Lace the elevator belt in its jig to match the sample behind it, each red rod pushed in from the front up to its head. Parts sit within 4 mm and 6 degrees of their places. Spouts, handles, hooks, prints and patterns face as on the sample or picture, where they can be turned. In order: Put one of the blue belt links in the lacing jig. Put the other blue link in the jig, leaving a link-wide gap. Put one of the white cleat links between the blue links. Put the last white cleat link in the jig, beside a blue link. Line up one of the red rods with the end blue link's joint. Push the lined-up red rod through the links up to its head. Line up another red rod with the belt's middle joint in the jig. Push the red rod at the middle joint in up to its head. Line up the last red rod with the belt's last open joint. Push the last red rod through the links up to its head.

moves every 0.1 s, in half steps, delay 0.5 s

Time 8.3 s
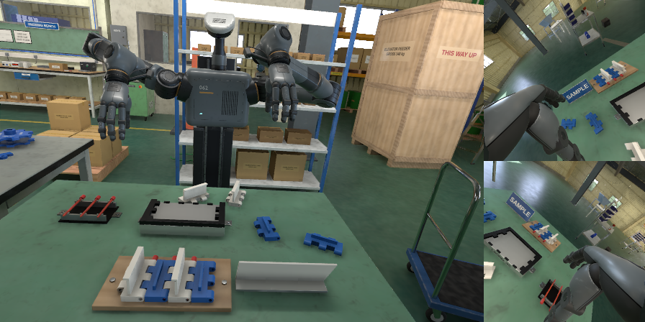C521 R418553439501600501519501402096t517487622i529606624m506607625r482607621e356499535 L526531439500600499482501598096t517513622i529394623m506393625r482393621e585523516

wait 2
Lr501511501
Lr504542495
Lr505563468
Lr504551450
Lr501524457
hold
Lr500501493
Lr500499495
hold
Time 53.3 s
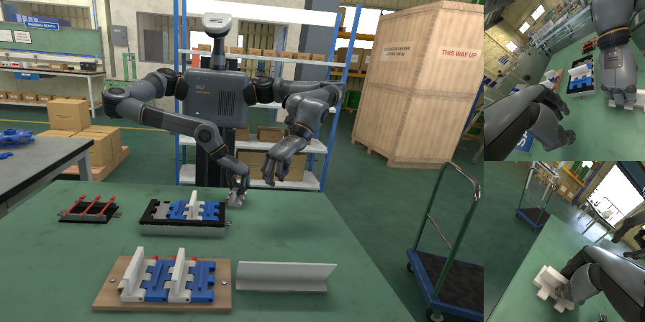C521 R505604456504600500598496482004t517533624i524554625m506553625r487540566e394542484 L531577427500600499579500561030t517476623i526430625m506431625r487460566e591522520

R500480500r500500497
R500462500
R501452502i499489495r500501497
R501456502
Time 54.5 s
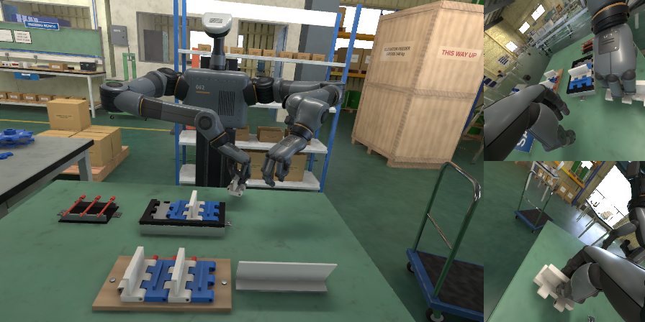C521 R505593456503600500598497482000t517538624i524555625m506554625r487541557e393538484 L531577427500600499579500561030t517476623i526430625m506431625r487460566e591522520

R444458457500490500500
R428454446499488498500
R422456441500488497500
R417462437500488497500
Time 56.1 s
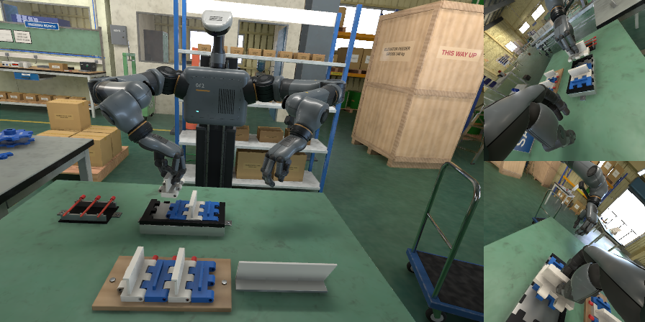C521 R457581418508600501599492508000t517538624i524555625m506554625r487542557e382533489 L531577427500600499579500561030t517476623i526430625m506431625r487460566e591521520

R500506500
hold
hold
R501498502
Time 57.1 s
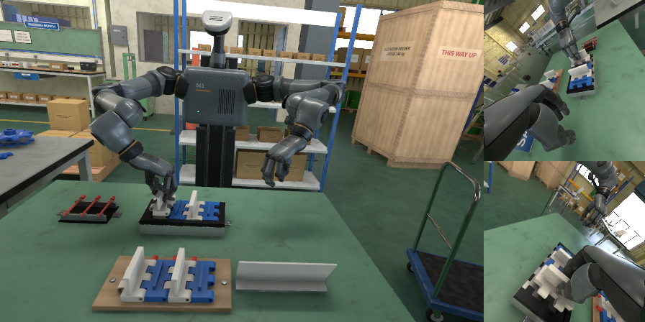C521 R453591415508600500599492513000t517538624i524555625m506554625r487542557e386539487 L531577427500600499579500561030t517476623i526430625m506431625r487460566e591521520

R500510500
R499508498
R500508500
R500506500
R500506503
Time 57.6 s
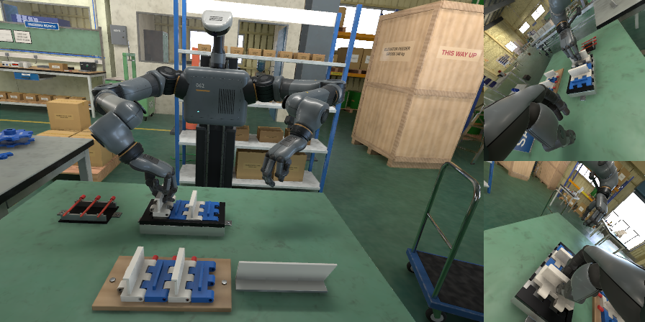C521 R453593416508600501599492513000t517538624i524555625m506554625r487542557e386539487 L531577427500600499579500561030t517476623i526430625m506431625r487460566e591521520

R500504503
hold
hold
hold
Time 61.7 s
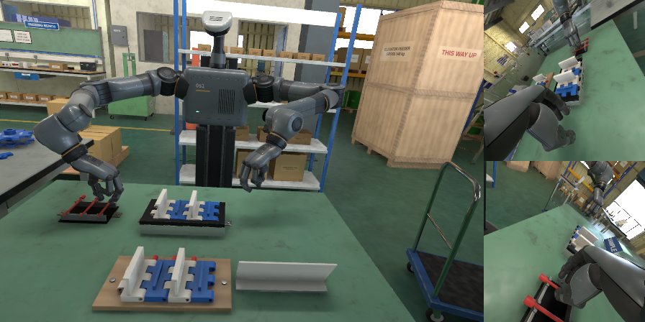C521 R411600422501600501600499506016t517531624i525563625m506563625r487540567e367538502 L516587436500600499579500561030t517476623i526430625m506431625r487460566e591525518

Rt500503499i500498499m500498499
Rt501507497i500498498m500497497r500500498
Rt501511496i500496498m500496497r500500497
Rt501511496m500495497
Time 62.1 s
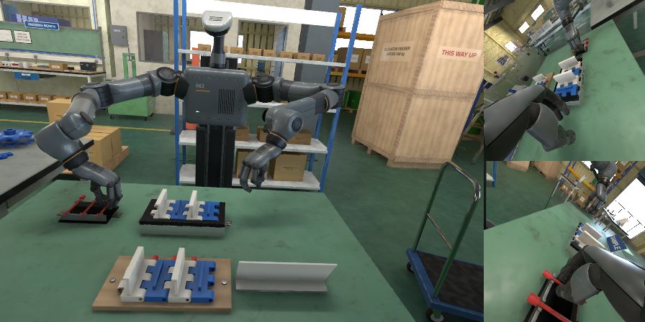C521 R411605422501600501600499506004t517536624i524557625m506556625r487540567e368540501 L516587436500600499579500561030t517476623i526430625m506431625r487460566e591525518

Ri500495498m500494497r500500497
R500498500r500500497
R499492498r500500497
R500486500
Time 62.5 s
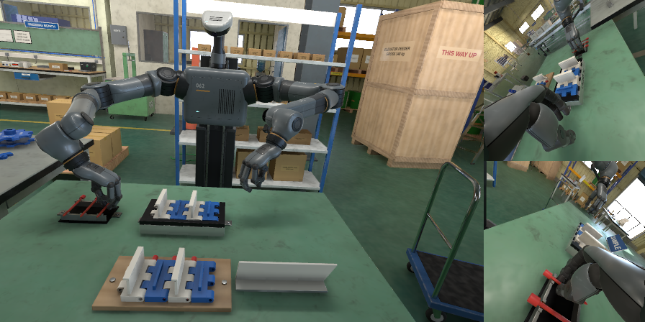C521 R411605422501600501600499506002t517537624i524556625m506555625r487540566e368541501 L516587436500600499579500561030t517476623i526430625m506431625r487460566e591525518

R500474500r500500497
R500466500
R500470500
R501482502r500501498
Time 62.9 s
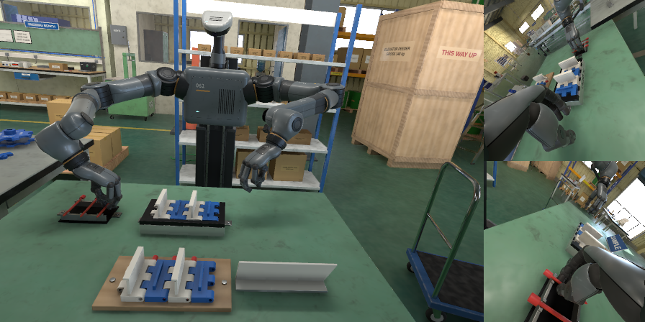C521 R411605422501600501600499506001t517538623i524555624m506555625r487540562e368541501 L516587436500600499579500561030t517476623i526430625m506431625r487460566e591525518

R501492502
R500496500
Rr500501499
R500500500
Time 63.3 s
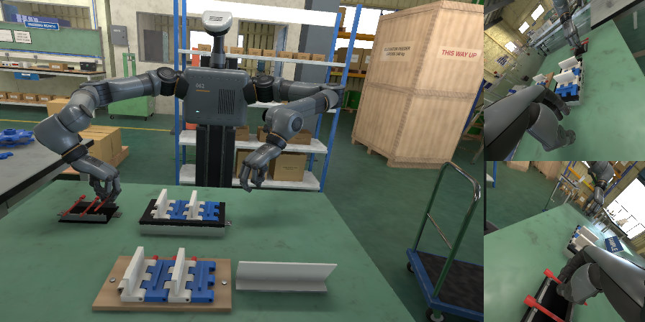C521 R411599422501600501600499506001t517538623i524556624m506555625r487540559e367539501 L516587436500600499579500561030t517476623i526430625m506431625r487460566e591525518

hold
hold
R509498508
R523496518e490490510
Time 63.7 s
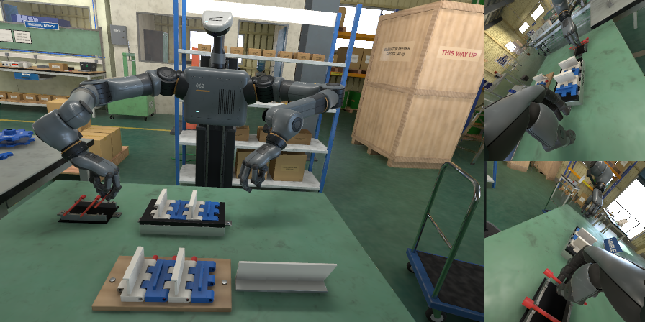C521 R411598422501600501600499506001t517538623i524556624m506555625r487541557e367538502 L516587436500600499579500561030t517476623i526430625m506431625r487460566e591525518

R541492532500498500500e485486513
R560490545
R575488554500498500500
R583488558500498500500
R587488558500496500500
R588490559502496499500
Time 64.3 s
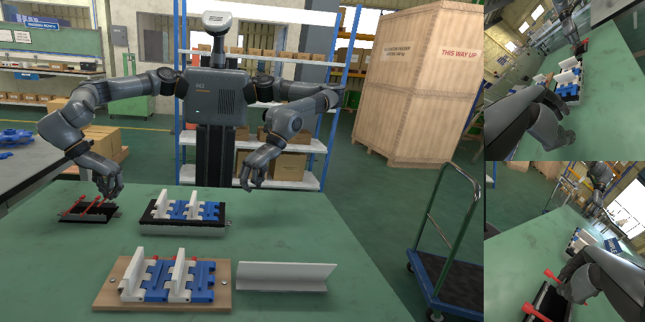C521 R413597424501600501600499506001t517538623i524556624m506555625r487542557e366537503 L516587436500600499579500561030t517476623i526430625m506431625r487460566e591525518

R589492556e504494495
R589494554502498499500
R592494551
R596500549500496500500
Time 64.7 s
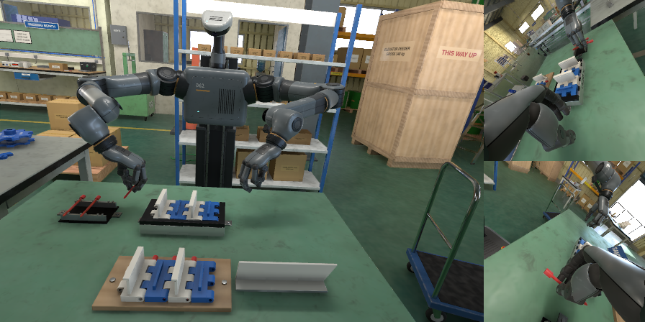C521 R428595435500600501600500508001t517538623i524556624m506555625r487542557e362535506 L516587436500600499579500561030t517476623i526430625m506431625r487460566e591525518

R597506540
R596514529500498497500e543516461
R586526509502498499500
R571534488500496500500
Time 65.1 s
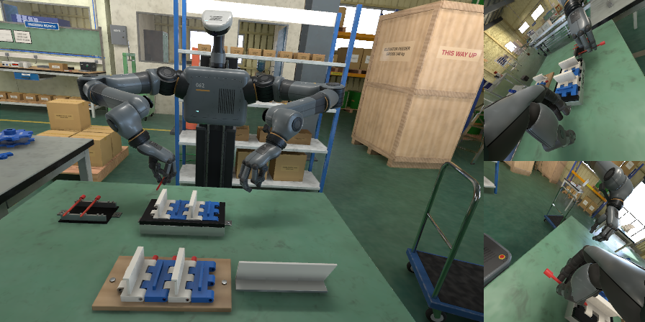C521 R447593447500600502600500510001t517538623i524556624m506555625r487542557e363534505 L516587436500600499579500561030t517476623i526430625m506431625r487460566e591525518

R545534477
R520526473
R505516479
R499508486
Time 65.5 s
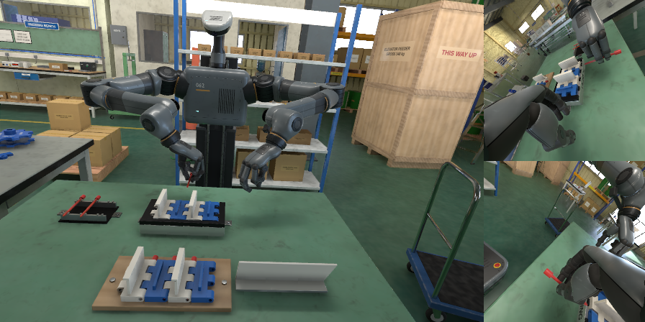C521 R468594456500600502599500512001t517538623i524556624m506555625r487542557e370538498 L516587436500600499579500561030t517476623i526430625m506431625r487460566e591525518

R498502491
R501500494
R500500497
hold
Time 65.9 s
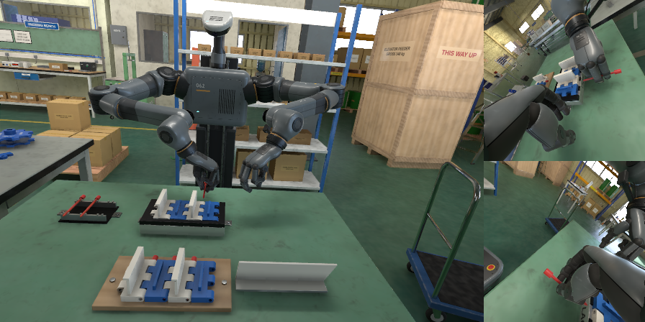C521 R478601452499600503599500514001t517538623i524556624m506555625r487542557e380543492 L516587436500600499579500561030t517476623i526430625m506431625r487460566e591525518

hold
R500498497
R504498495497502500500
R504500492
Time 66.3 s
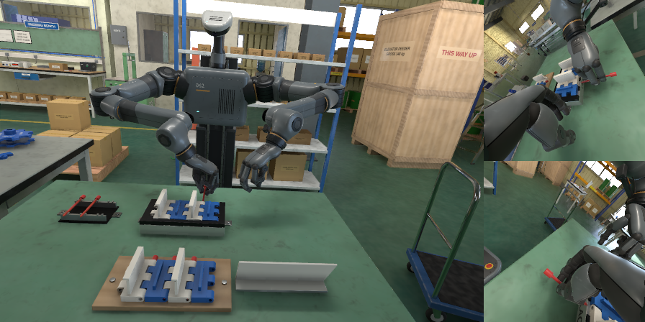C521 R478602449500600502599500514001t517538623i524556624m506555625r487542557e381543491 L516587436500600499579500561030t517476623i526430625m506431625r487460566e591525518

R502500489
R501500487
R501500487
R501500487
R501498484
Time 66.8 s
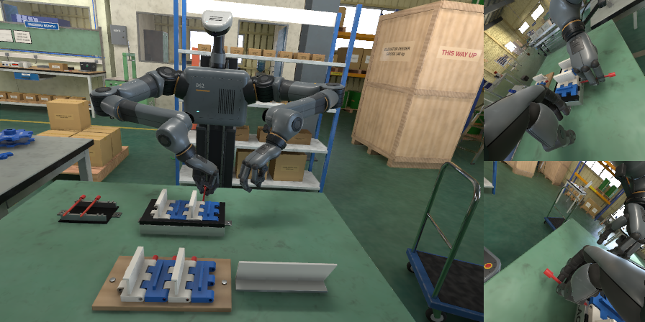C521 R479602449500600502599500513001t517538623i524556624m506555625r487542557e381543491 L516587436500600499579500561030t517476623i526430625m506431625r487460566e591525518

R502500486
R501500487
R498500491
hold
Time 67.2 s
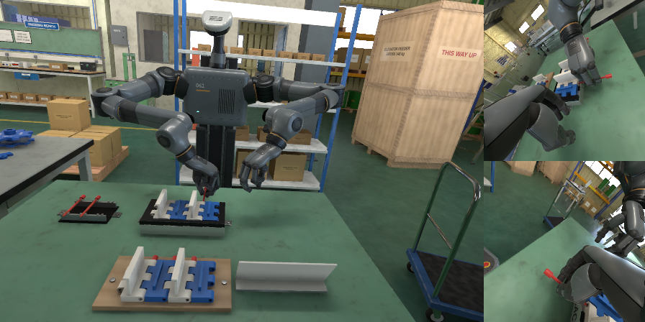C521 R479602446500600501599500513001t517538623i524556624m506555625r487542557e383544490 L516587436500600499579500561030t517476623i526430625m506431625r487460566e591525518

hold
hold
Rt501505499i500497499m500497499
Rt500501500i500500501m500499500
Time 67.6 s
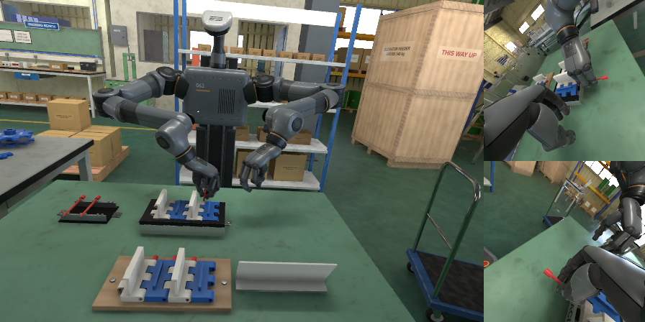C521 R479602443500600501599500513001t517538623i524556624m506555625r487542557e384544489 L516587436500600499579500561030t517476623i526430625m506431625r487460566e591525518

R500500500t500499500i500501500m500501500
Rt500499500i500502500m500502500
Rt500498499i500502499m500502499
Rt500497500i500503500m500503500
Rt500491500i501508500m500510500r500499504
Ri501509500m500510500r500498506
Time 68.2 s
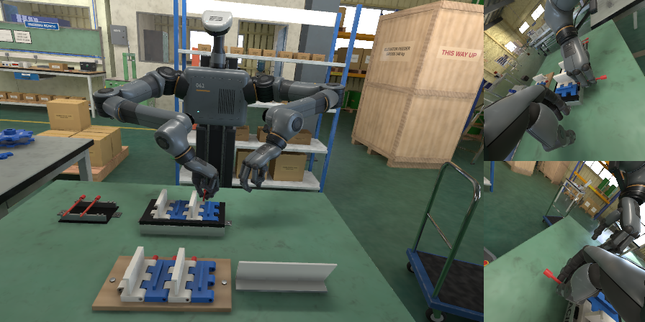C521 R479602443500600501599500513002t517537624i524556625m506555625r487542557e384544489 L516587436500600499579500561030t517476623i526430625m506431625r487460566e591525518

Rr500499507
Rt500497500r500500506
Rr500500504
hold
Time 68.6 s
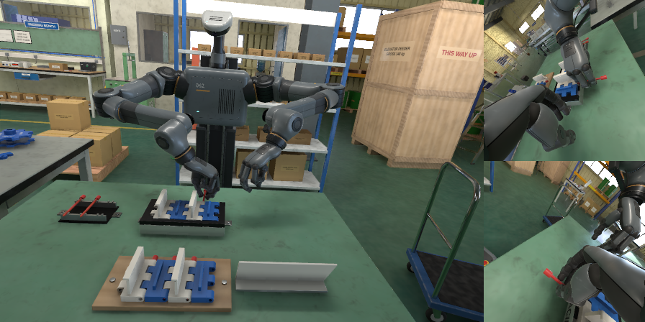C521 R479602443500600501599500513007t517535623i525559625m506558625r487542557e384544489 L516587436500600499579500561030t517476623i526430625m506431625r487460566e591525518

hold
Rr500500501
R498500504497502500500
R497500512494502499500
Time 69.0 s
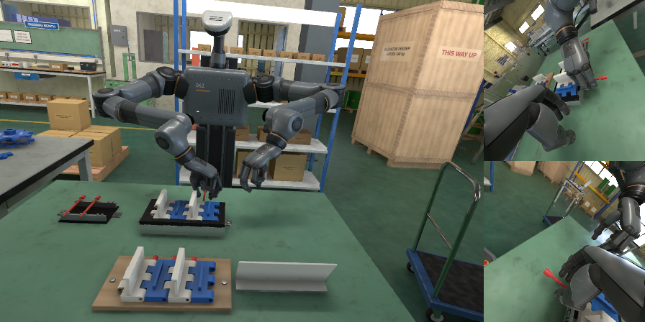C521 R479602443500600501599500513024t517527623i525567625m506567625r487540564e384544489 L516587436500600499579500561030t517476623i526430625m506431625r487460566e591525518

R495500526490502500500
R496500542482504499500
R497502560474504499500
R498502571470506497500
R497500570472506496500e452502540
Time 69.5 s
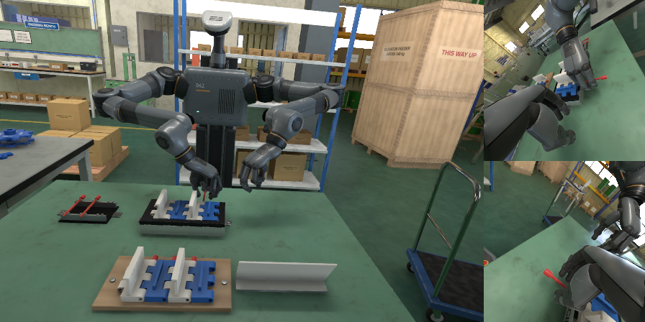C521 R479602443500600500599500512025t517526623i525568625m506567625r487540567e384544490 L516587436500600499579500561030t517476623i526430625m506431625r487460566e591525518

R493500558478502497500
R486500535486502498500
R477502509
R478500497498500501500
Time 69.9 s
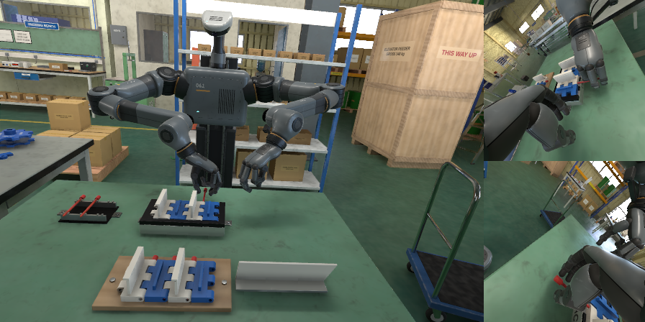C521 R478602451500599487600501509025t517526623i525568625m506567625r487540567e376543495 L516587436500600499579500561030t517476623i526430625m506431625r487460566e591525518

hold
hold
hold
R498500491
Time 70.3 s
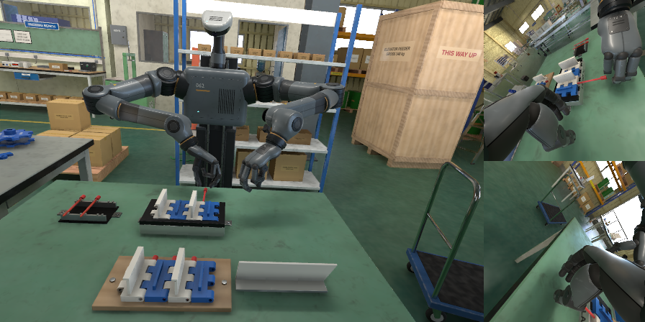C521 R477602462502596471600500506025t517526623i525568625m506567625r487540567e368545502 L516587436500600499579500561030t517476623i526430625m506431625r487460566e591525518

R497502485
R497500485
R499500486
R500498480
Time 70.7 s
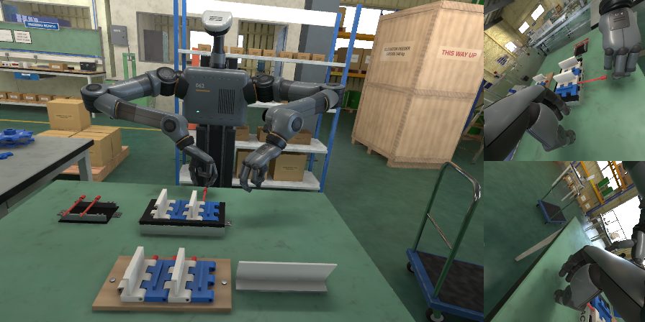C521 R474602462502595470600500506025t517526623i525568625m506567625r487540567e366543504 L516587436500600499579500561030t517476623i526430625m506431625r487460566e591525518

R501496474
R500496460
R502500449
R502502442
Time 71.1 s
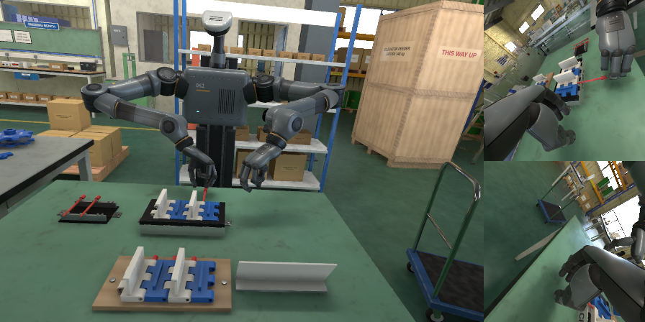C521 R473602460502596470600500506025t517526623i525568625m506567625r487540567e366543504 L516587436500600499579500561030t517476623i526430625m506431625r487460566e591525518

R503502440
R503502440
R503502443
R501502457
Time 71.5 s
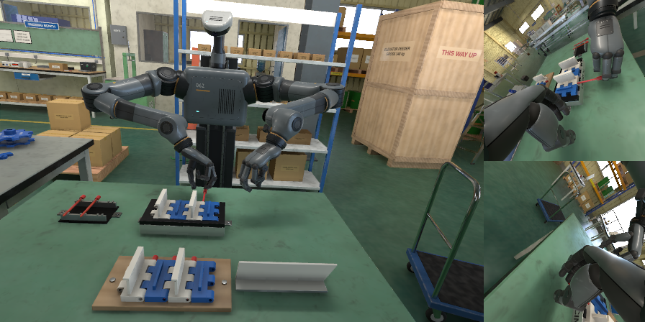C521 R473602454502596471600500506025t517526623i525568625m506567624r487540567e368542501 L516587436500600499579500561030t517476623i526430625m506431625r487460566e591525518

R500502473m500501501
R499502478
R499498476
R497498475m500502501
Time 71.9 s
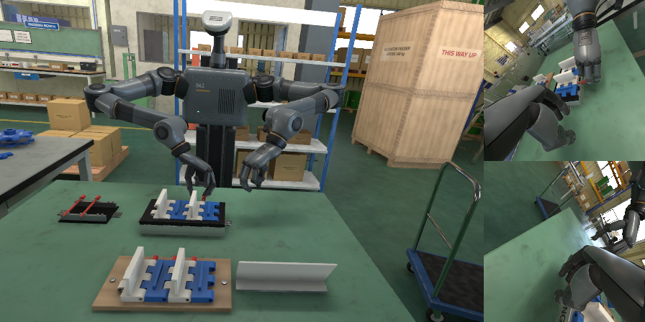C521 R474602443502596471600500506025t517526623i525568625m506567624r487540567e373542497 L516587436500600499579500561030t517476623i526430625m506431625r487460566e591525518

hold
hold
R496500488
R496496501m500503501
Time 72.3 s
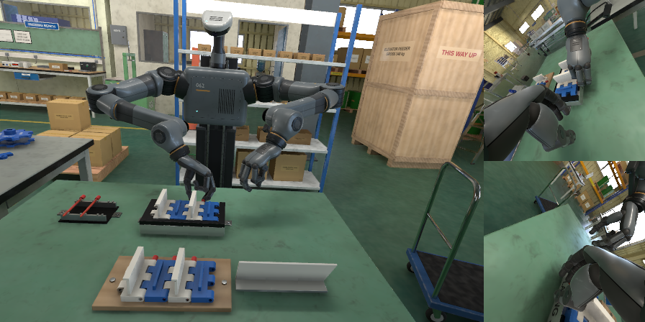C521 R475603438502596471600500507025t517526623i525568625m506567624r487540567e376542495 L516587436500600499579500561030t517476623i526430625m506431625r487460566e591525518

R494476512502504499500
R489452518504502499500e480466507
R473428510507502500500m500499500
R452418496510500500500
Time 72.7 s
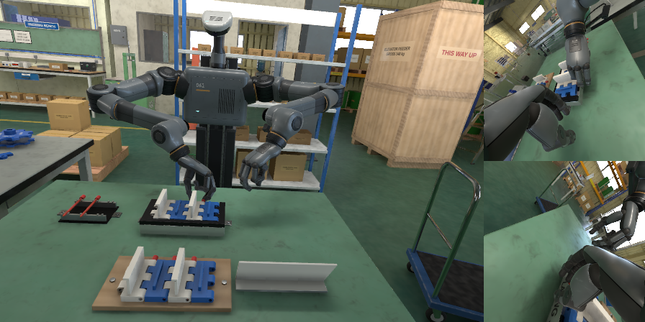C521 R475603438502596472600500508025t517526623i525568625m506567624r487540567e376542494 L516587436500600499579500561030t517476623i526430625m506431625r487460566e591525518

R427432482510500500500
R411454474511500502500
R400476472511500502500
R396490470513500501500
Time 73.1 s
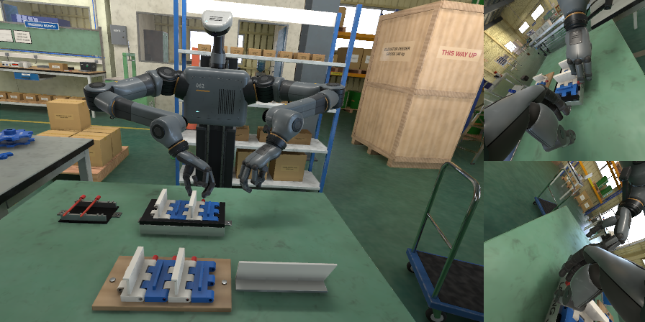C521 R473598439502596472600500506026t517526623i525568625m506569625r487540567e373539496 L516587435500600500579500561030t517476623i526430625m506431625r487460566e591525518

R394502471513500501500
R397510472510500500500e484496519
R397518472510500500500e489496513
R397524472511500502500
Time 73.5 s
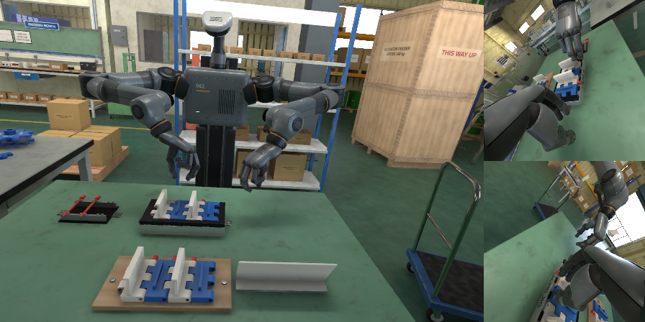C521 R459584437502598479600500506025t517526623i525568625m506568625r487540567e367531500 L516587436500600499579500561030t517476623i526430625m506431625r487460566e591525518

R400530472511500502500
R404532471510500503500
R409536475510500503500
R419536478508500501500
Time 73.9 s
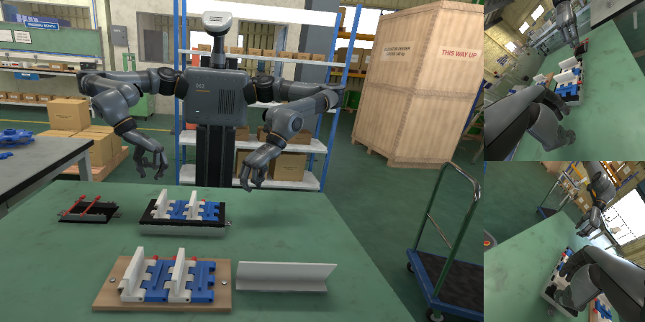C521 R437584431502599487600499507025t517526623i525568625m506568625r487540567e362529506 L516587436500600499579500561030t517476623i526430625m506431625r487460566e591525518

R439532485507500502500
R459526488504500502500
R475518493503502500500
R488512497
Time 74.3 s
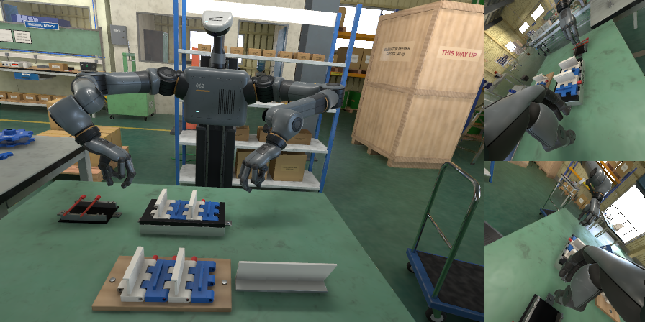C521 R415590425502600494600498507025t517526623i525568625m506568625r487540567e362532506 L516587436500600499579500561030t517476623i526430625m506431625r487460566e591525518

R493508498501500502500
hold
R500502500
hold
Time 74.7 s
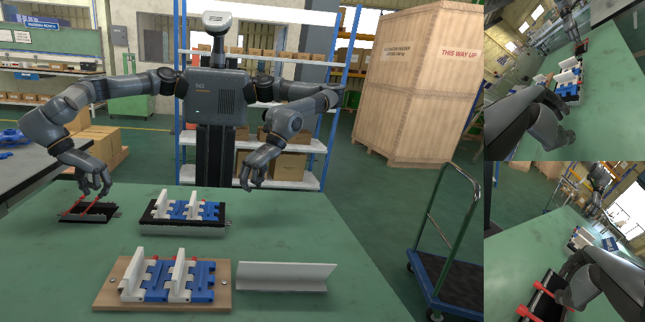C521 R401597421502600500600498507025t517526623i525568625m506568625r487540567e365535503 L516587436500600499579500561030t517476623i526430625m506431625r487460566e591525518

hold
R500500500
hold
hold
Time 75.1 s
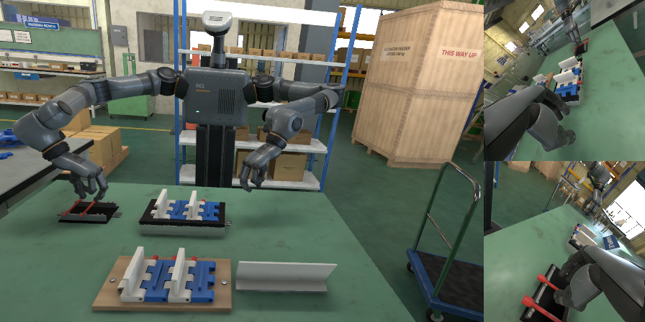C521 R399599421501600501600499506025t517526623i525568625m506568625r487540567e366536501 L516587436500600499579500561030t517476623i526430625m506431625r487460566e591525518

R500506500t500504500i500496500m500494499
R501512502e502498496
R500520503t500504500i500495500m500495500
R498524501t500504500i500495500m500496500
R500526503i500495500m500496500
R501516502t500504500i500495500m500495500
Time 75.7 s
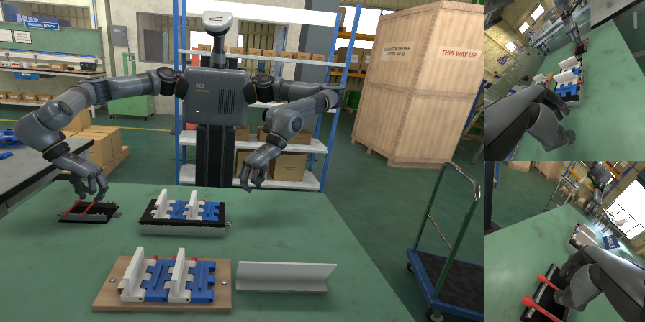C521 R400599421501600501600499506025t517526623i525568625m506568625r487540567e366536502 L516587436500600499579500561030t517476623i526430625m506431625r487460566e591525518

R500506500t500504500i500495500m500495500
Rt500504500i500495500m500495500
Rt500504500i499495500m500495500
Rt500501500m500497500
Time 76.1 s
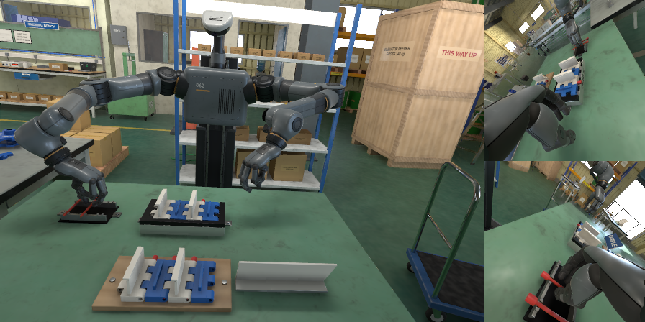C521 R400604421501600501600499506013t517531623i525561625m506561624r487540567e367537501 L516587436500600499579500561030t517476623i526430625m506431625r487460566e591525518

Rt500504499i500498499m500499499r500500499
Rt501508497i500497498m500498498r500500497
Rt501511496i500496498m500496497
Rr500500497
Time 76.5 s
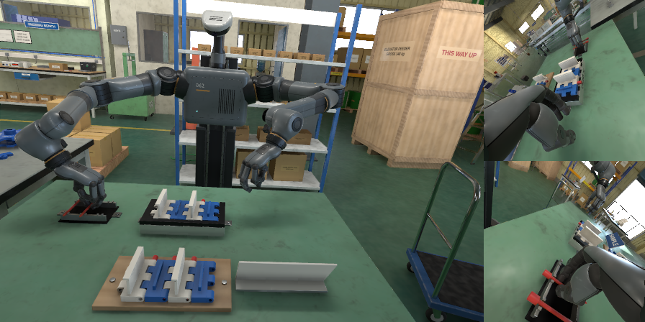C521 R400605421501600501600499506004t517535624i524556625m506555625r487540567e367538501 L516587436500600499579500561030t517476623i526430625m506431625r487460566e591525518

R501494502i500494498m500495498r500500497
R501486502r500500497
R500474500r500500497
R500466500
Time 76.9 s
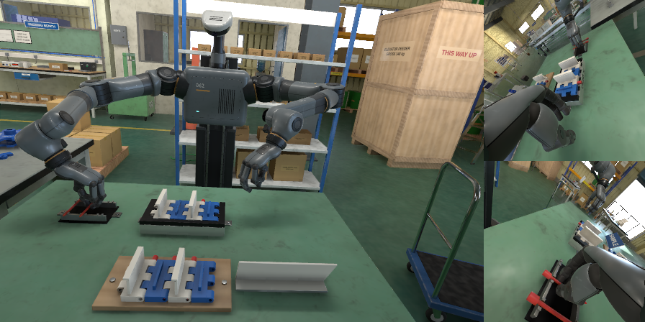C521 R400605421501600501600499506002t517536623i524555625m506555624r487540565e367538501 L516587436500600499579500561030t517476623i526430625m506431625r487460566e591525518

R500470500r500501497
R500480500
R500490500
Rr500501498
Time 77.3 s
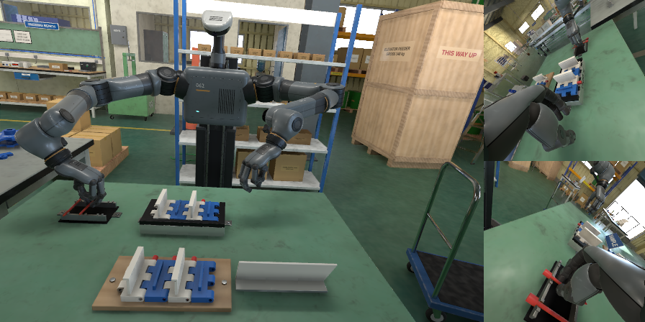C521 R400603421501600501600499506001t517537623i524555625m506554624r487540561e367538501 L516587436500600499579500561030t517476623i526430625m506431625r487460566e591525518

hold
hold
R510500507
R526500515
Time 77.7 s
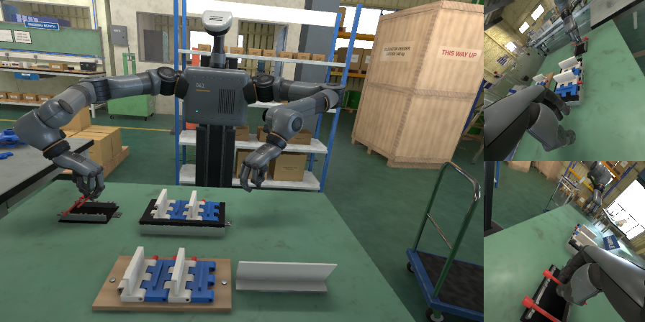C521 R400598421501600501600499506001t517537623i524555625m506554624r487541558e366536502 L516587436500600499579500561030t517476623i526430625m506431625r487460566e591525518

R549498529
R571496539e481486519
R587496548
R594498550
R595498552
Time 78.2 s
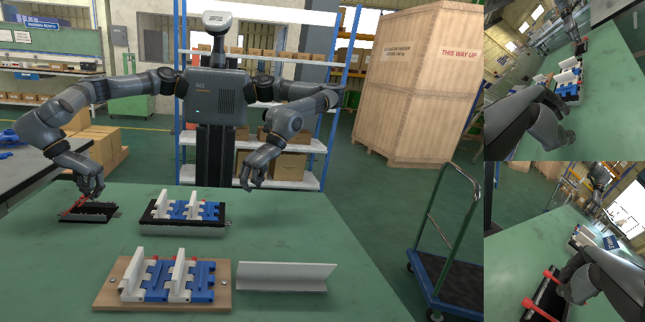C521 R400598421501600501600499506001t517537623i524555625m506554624r487542556e366535502 L516587436500600499579500561030t517476623i526430625m506431625r487460566e591525518

R597498550499500498500
R598500549e504496495
R598502549500498500500
R600504545
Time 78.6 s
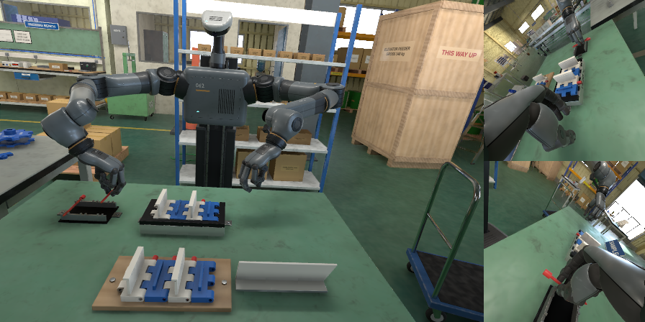C521 R414597429501600501600499506001t517537623i524554625m506554624r487542556e362533506 L516587436500600499579500561030t517476623i526430625m506431625r487460566e591525518

R601506542
R598510535499500498500
R589512526e532514469
R568516512e531514472
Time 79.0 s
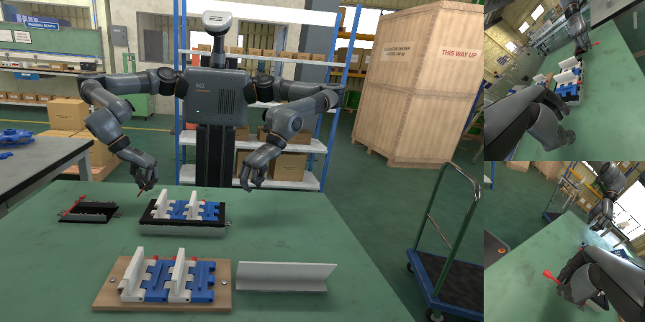C521 R435597440501600500600499506001t517537623i524554625m506554624r487542556e361533507 L516587436500600499579500561030t517476623i526430625m506431625r487460566e591525518

R546518498e528514477
R523516491
R509508488498500501500
R500504490
